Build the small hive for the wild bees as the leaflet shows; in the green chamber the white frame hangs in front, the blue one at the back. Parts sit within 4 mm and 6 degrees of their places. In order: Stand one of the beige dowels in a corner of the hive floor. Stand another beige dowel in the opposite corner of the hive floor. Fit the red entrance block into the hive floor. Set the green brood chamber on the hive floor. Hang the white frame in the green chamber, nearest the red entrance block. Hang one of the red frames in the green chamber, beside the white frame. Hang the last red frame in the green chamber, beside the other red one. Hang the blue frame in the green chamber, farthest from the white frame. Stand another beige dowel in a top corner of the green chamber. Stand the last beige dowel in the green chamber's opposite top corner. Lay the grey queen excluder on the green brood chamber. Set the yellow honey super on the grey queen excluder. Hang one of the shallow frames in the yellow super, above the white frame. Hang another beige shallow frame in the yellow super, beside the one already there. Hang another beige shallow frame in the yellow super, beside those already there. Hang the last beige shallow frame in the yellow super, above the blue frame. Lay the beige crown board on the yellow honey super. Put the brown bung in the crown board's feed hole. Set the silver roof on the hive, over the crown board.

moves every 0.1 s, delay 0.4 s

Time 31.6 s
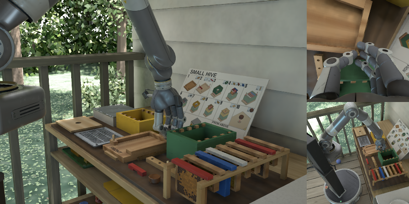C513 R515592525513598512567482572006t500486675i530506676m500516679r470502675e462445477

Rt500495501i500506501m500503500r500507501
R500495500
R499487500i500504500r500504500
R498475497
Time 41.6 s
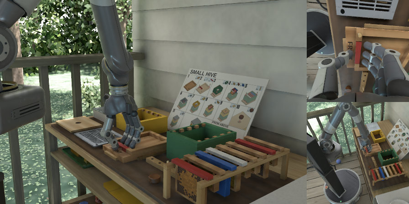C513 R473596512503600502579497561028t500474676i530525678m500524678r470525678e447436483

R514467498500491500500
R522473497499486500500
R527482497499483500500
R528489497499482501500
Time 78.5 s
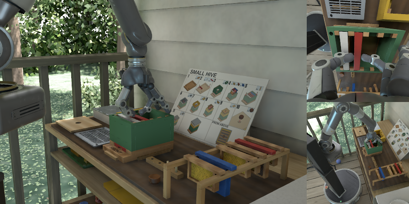C513 R487574522500600500580500560019t500477658i530616663m500519661r470616664e449431469

R522483486i500505496r500505495
R532492480i500502498r500504496
R539500475500500500500i500505496e518506486
R544503473r500502499
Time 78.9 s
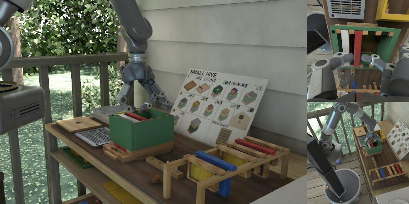C513 R487569521500600500580500560019t500477658i530618662m500520661r470618663e446428467

R545504472
R545504471501500499500
R545503471
R545503471
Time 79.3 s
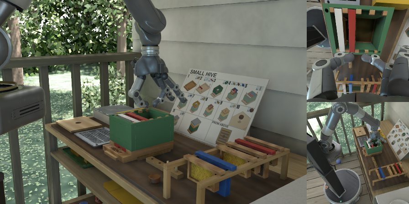C513 R501565513500600500580500560019t500478658i530621660m500520661r470623658e450428461

R545504472500500499500
R545504472
R545503472
R545503471501500498500
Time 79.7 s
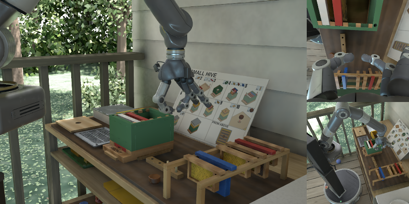C513 R521566501501600501580499560019t500478658i530625657m500520661r470625657e459434456

R545504471e521521485
R544504472e522524486
R544504473e522526489
R543504473
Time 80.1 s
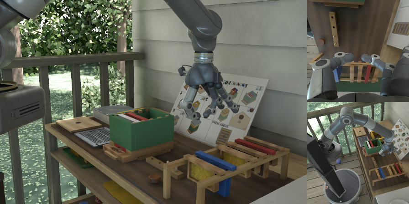C513 R542568489501600501580499560019t500478658i530625657m500520661r470625657e469441452

R536506476
R527509483
R516511490500500498500
R507512496
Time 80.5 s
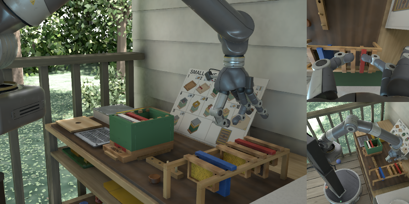C513 R562569477502600502580497560019t500478658i530625657m500520661r470625657e479452446

R502509498
R501505500
hold
hold
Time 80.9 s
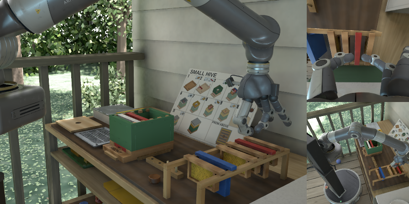C513 R575573469502600502580497560019t500478658i530625657m500520661r470625657e486463444

hold
hold
hold
R500505499
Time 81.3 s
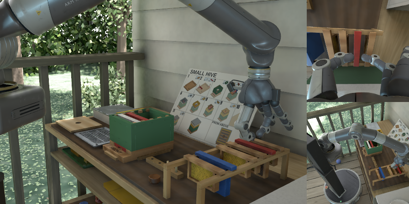C513 R575576469503600502580496560019t500478658i530625657m500520661r470625657e487464444

R500510499501500501500
R500512499
R500510500
R500507500
R500504500
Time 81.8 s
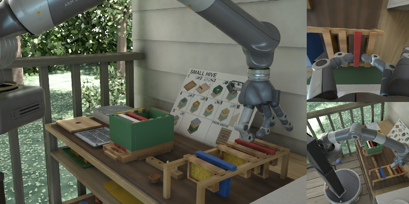C513 R575577468503600502580496560019t500478658i530625657m500520661r470625657e487464444

hold
hold
hold
Rt500505500m500494499
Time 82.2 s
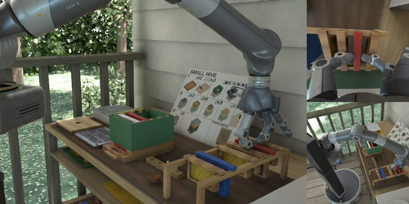C513 R575581468502600503580496560018t500478658i530625657m500520661r470625657e489467444

hold
hold
Rt500500499m500498499
Rt500502498i500497502m500493496r500498502
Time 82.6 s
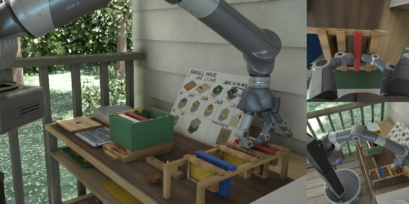C513 R575581468502600503580497560018t500478658i530625657m500519661r470625657e489467444

Rt500505496i500493506m500489494r500494505
R500497500t500506497i500493506m500488494r500491508
R500492500t500507497i500492506r500492507
R500480500i500492506r500492506
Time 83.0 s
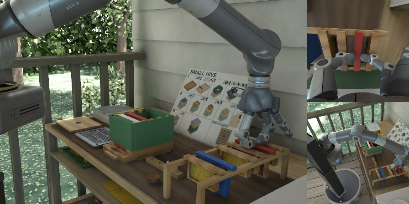C513 R575582468502600503580496560013t500481658i530624657m500516660r470625657e489467444

R500467500i500492506r500492505
R498457502t500508496i500492505
R494452505i500492505r500499500
R486455510i500493504
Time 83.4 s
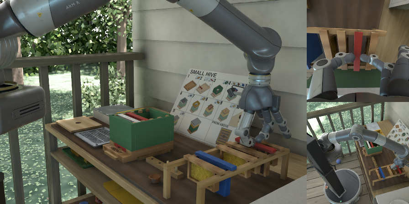C513 R575579468502600503580497560012t500480658i530615665m500516660r470616665e488467444

R477463517i500493504e480472503
R469474524499500501500e478473505
R462485529i500495502
R458493532
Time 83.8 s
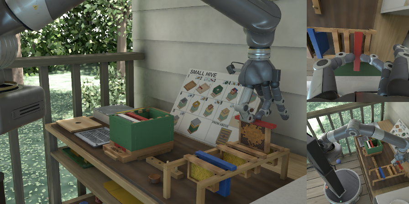C513 R574560470503600503580496560012t500480658i530606671m500516660r470603673e483458444

R458495532500500502500i500497501
R458496532i500497501
R458497531
R457496532499500501500
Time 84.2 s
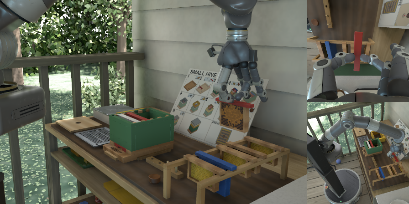C513 R559551480503600502580497560012t500480658i530598675m500516660r470602674e473445446

R457496532
R458496532
R458496532500500502500e483489507
R458496532
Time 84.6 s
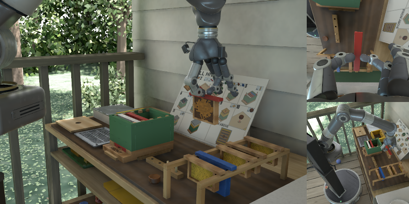C513 R539549494502600502580498560012t500480658i530595676m500516660r470602674e462435451

R458497531
R458497531
R459496531500500501500
R464498528
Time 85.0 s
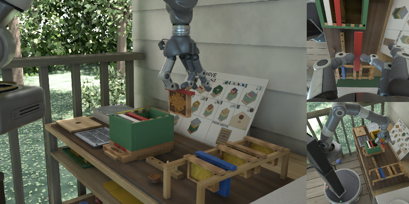C513 R520547508500600501580499560012t500480658i530595676m500516660r470602674e453429455

R471503522499500501500
R480507515
R489510508
R496509503
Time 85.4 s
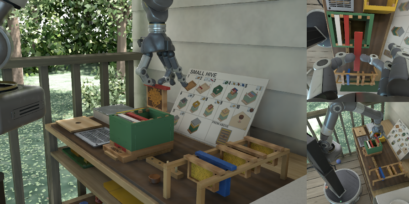C513 R501546521500600501580500560012t500480658i530595676m500516660r470602674e444425460

R500506501
R500503500
hold
hold
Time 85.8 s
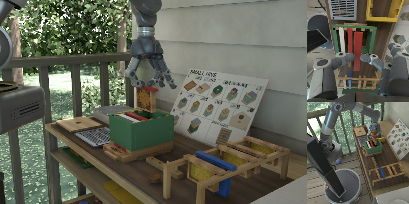C513 R494550527499600500580501560012t500480658i530595676m500516660r470602674e442425463

hold
R500500500
hold
hold
hold
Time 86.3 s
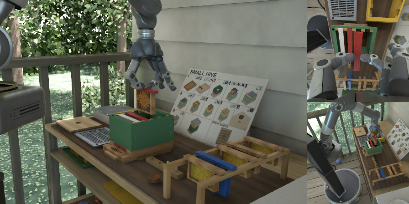C513 R494551527499600500580501560012t500480658i530595676m500516660r470602674e443426464

R500506500
R500514501501499500500
R500526501
R500535500e519513507
R500537500
R500531499
R499522499
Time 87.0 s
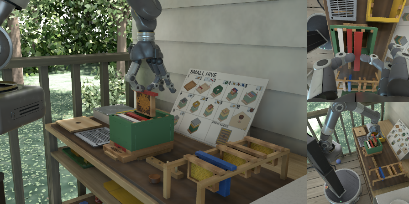C513 R494554527499600501580500560012t500480658i530595676m500516660r470602674e445427465

R499514500
R500508500
R500505500
R500503500t500508495m500489495r500506496
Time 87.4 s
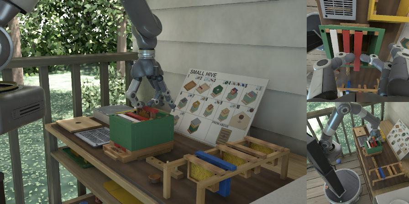C513 R494569527499600501580501561012t500480658i530595676m500516660r470602674e452433468

hold
hold
hold
Rt500504497m500494497r500503498
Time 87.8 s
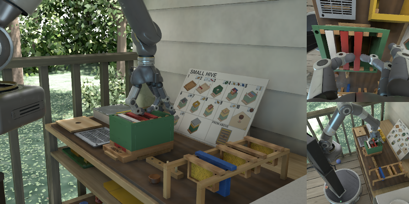C513 R494574527499600501580500561012t500480658i530595676m500516660r470602674e454435470

R500498500t500500501m500499500r500500501
Rt500498500m500501500
Rt500497500m500503500
Ri500507497m500504500r500508495
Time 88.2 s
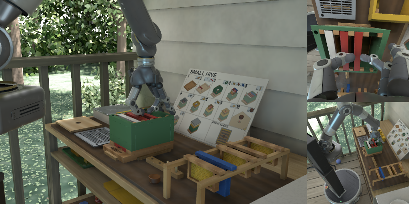C513 R494574527499600501580500561012t500481658i530595676m500516661r470603674e454435470

Ri500516491r500512492
Ri500517490m500502499r500518488
Ri500516490r500514491
Ri500512491r500516487
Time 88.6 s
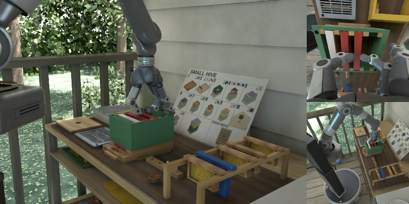C513 R494574527499600501580500561014t500479658i530595676m500517661r470599676e454434470

R500496499i500510492r500510492
R500490499i500507494r500509493
R502482496i500505496
R505477491
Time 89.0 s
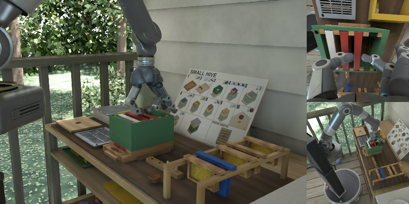C513 R494574527499600501580500561019t500478658i530613666m500520660r470613667e454434470

R510481481r500502498
R515490472
R520498463
R523502458
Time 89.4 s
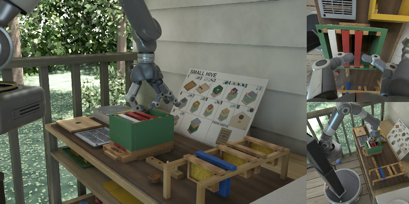C513 R494570527499600501580500561019t500478658i530623658m500520660r470623658e452432468

R524504455500501499500
R524504455
R525503455
R525504456e509503478
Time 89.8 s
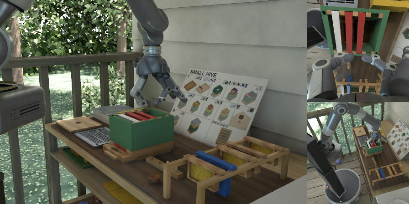C513 R501564515499600501579500561019t500478658i530625657m500520660r470623659e451429461

R524504456500500499500
R524503455
R524503455500500499500
R524504456
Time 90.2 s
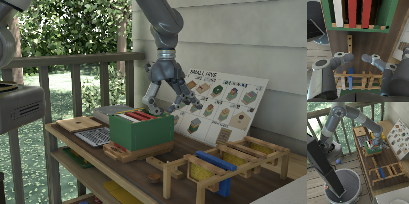C513 R512566495500600501580499560019t500478658i530625657m500520660r470623659e453429453

R524504456
R524503455500500499500
R524503455
R523504457
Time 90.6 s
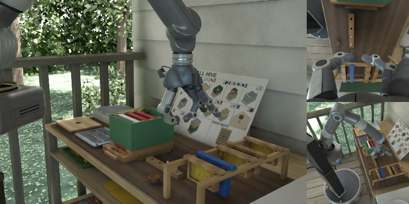C513 R523568475501600502580498560019t500478658i530625657m500520660r470623659e457431443

R519507465
R514510474500500499500
R508512485
R504511494
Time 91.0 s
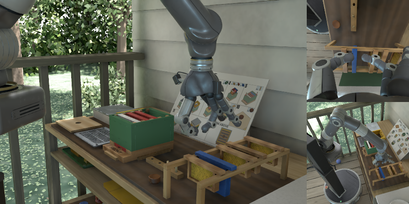C513 R535569456502600502580497560019t500478658i530625657m500520660r470623659e462434435

R501508498
R500504500
R499502500
hold
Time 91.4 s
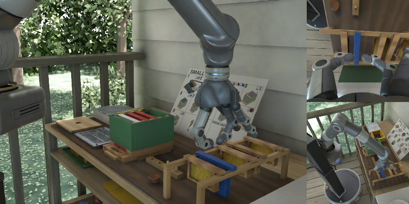C513 R541573444502600503580497561019t500478658i530625657m500520660r470623659e467439429

hold
hold
hold
R500505500
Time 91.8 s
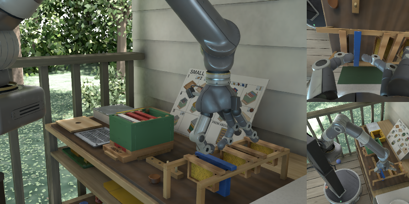C513 R542576443502600502580497560019t500478658i530625657m500520660r470623659e468440429

R500510500500501500500
R500512500
R500510500
R500507500e503504496
R500504500
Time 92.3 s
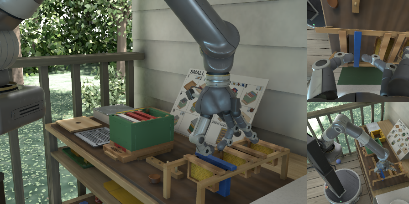C513 R542577443502600502580497560019t500478658i530625657m500520660r470623659e468441429

hold
hold
hold
Rt500505500m500495500r500502498
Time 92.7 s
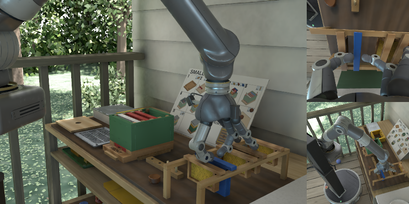C513 R542581443502600502580497560019t500478658i530625657m500520660r470623659e471443429

hold
Rm500495500
Rt500504500m500495500
Rt500501499i500499501m500496498r500502498
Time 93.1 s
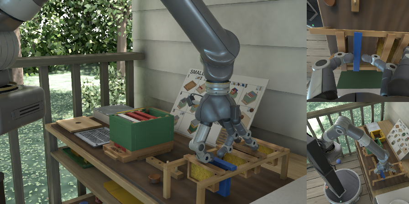C513 R542581443502600502580497560019t500478658i530625657m500520660r470623659e471443428

Rt500504497i500494505m500491495r500498501
Rt500506495i500493506m500488492r500494505
Rt500506496i500492506m500488493r500493506
R499497500t500508496i500492506m500487493r500493505
R499492500i500492506r500493505
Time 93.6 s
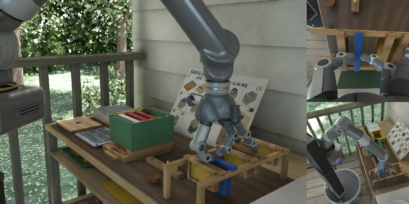C513 R542581443503600502580497560012t500481659i530624657m500517661r470622660e471443428

R500482500i500492505r500494504
R501469500i500492505r500493504
R500458502i500492505r500494504
R497453506i500492505r500494504
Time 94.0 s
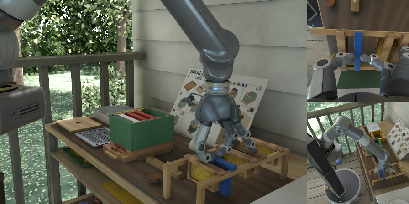C513 R542581443503600502580496560012t500481658i530615664m500516660r470615665e470443428

R493456515i500492504r500495503
R489463526i500493504r500498501
R486474535i500494503
R483485542499500501500r500499500
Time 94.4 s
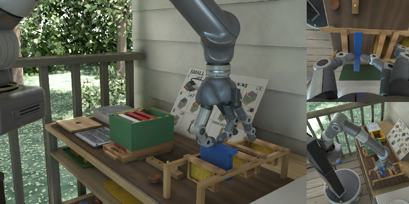C513 R542568443503600502580496560012t500481659i530606671m500516660r470606671e464437429

R480493547
R480495548
R479496548500500502500m500488494r500497501e495496513
R479496548
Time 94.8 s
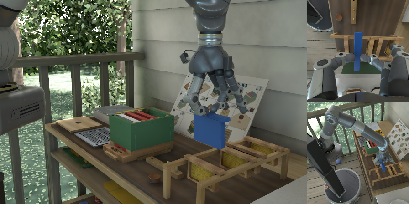C513 R537552454503600502580496560012t500481659i530597676m500516660r470602673e454429434

R480497547r500496502
R479497548500499501500t500508495r500496502
R479497548
R480497548
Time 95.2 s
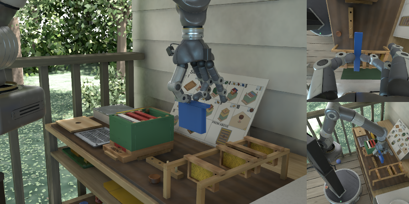C513 R527549475502600501580498560012t500481659i530595676m500516660r470600674e450426442

R480496548500500501500
R480496548
R480497547
R480497546
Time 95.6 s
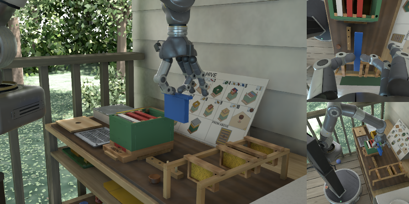C513 R518548496500600501580499560012t500481659i530595676m500516660r470595676e448425449

R482498542e504506516
R486503533500500501500
R491507522
R495510511
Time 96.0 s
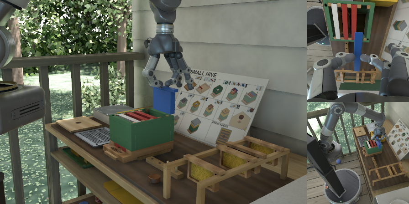C513 R508547517500600500580500560012t500481659i530595676m500516660r470595677e448427458

R498509504
R500506500
R500503500
hold
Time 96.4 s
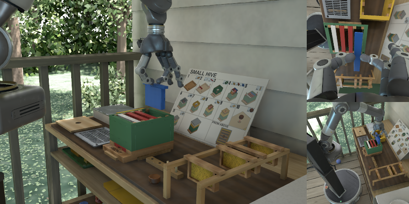C513 R502548532499600500580501560012t500481659i530595676m500516660r470595677e450429465

hold
hold
hold
hold
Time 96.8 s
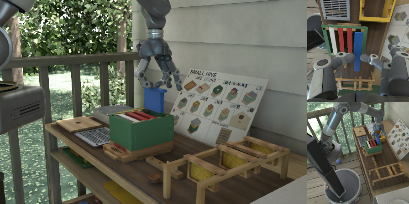C513 R501551533499600500580501560012t500481659i530595676m500516661r470595677e451430466

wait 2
R499506500
R499514500
R499526500
R499535500
R500537500
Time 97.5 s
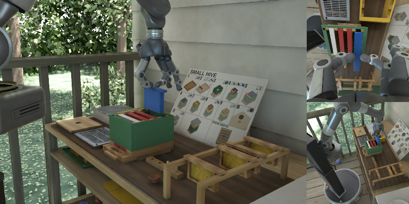C513 R501551533499600500580501560012t500481659i530595676m500516661r470595677e451430466

R501532499500501500500
R500522499
R499514500
R499508500
